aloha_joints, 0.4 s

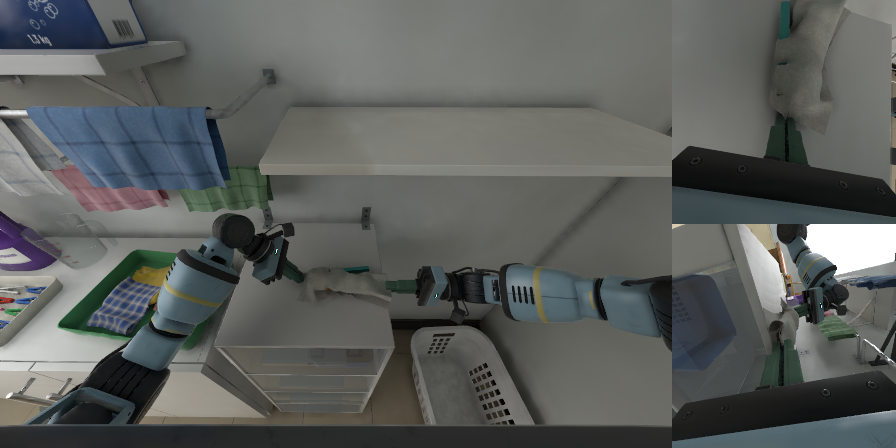R joints 90 46 -120 82 23 56 127, 460 -137 894, 4 100 -6, -1 6 100, 3. L joints 50 18 -25 96 61 -97 128, 488 98 896, 0 -57 -82, -100 0 0, 2. Torso joints 471. Base. Head 0 43. Camera 152 0 1397, 73 0 -68, 0 -100 0
[0.867, 0.314, -0.444, 1.674, 1.066, -1.691, 2.233, 0.02, 1.573, 0.807, -2.092, 1.438, 0.402, 0.973, 2.221, 0.02, 0.471, 0.000, 0.000, 0.000, 0.001, 0.749]

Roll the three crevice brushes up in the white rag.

[0.865, 0.311, -0.445, 1.668, 1.064, -1.685, 2.229, 0.00, 1.575, 0.807, -2.093, 1.437, 0.401, 0.972, 2.224, 0.00, 0.471, 0.000, 0.000, 0.000, -0.002, 0.748]
